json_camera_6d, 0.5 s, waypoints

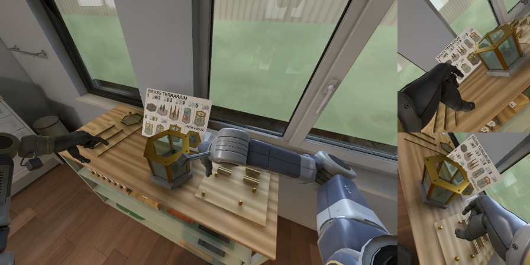R 23 120 524, 0 76 65, -28 -63 73, 26, tips 15 17 125, 15 73 126, 6 43 74, -10 40 66, -22 39 60. L -411 77 595, 22 54 81, -60 73 -33, 51, tips 15 -2 124, 15 -92 125, 6 -44 74, -10 -40 66, -21 -39 60. Base. Camera 650, 0 -76 -66
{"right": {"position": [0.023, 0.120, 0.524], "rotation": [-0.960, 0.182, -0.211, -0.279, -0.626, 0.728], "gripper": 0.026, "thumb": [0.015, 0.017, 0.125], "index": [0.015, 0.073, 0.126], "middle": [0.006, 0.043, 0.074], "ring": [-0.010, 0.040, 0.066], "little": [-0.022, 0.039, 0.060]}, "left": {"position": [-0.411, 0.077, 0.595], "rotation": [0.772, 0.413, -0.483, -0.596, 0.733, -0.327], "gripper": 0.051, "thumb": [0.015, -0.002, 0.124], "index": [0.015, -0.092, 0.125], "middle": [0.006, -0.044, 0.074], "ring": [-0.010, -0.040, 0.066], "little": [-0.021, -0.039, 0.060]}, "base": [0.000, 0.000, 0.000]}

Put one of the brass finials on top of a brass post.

{"right": {"position": [0.024, 0.195, 0.589], "rotation": [-0.963, 0.178, -0.203, -0.270, -0.633, 0.726], "gripper": 0.014, "thumb": [0.015, 0.026, 0.124], "index": [0.015, 0.066, 0.124], "middle": [0.006, 0.044, 0.074], "ring": [-0.010, 0.040, 0.065], "little": [-0.022, 0.039, 0.060]}, "left": {"position": [-0.411, 0.077, 0.595], "rotation": [0.772, 0.413, -0.483, -0.596, 0.733, -0.327], "gripper": 0.051, "thumb": [0.015, -0.002, 0.124], "index": [0.015, -0.092, 0.125], "middle": [0.006, -0.044, 0.074], "ring": [-0.010, -0.040, 0.066], "little": [-0.021, -0.039, 0.060]}, "base": [0.000, 0.000, 0.000]}
